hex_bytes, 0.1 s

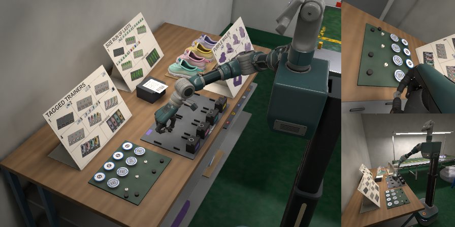R -18 1191 1278, -1 100 1, -84 -1 -54, 2, tips 17 34 106, 18 58 108, 6 43 67, -10 41 61, -21 40 55. Base. Camera 2115, 0 65 76, 100 0 0

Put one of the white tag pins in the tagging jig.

7C16D27FC80580379DFFF80080080080D7F37F480180D7EE80280B7ED7FB8077EE800800800
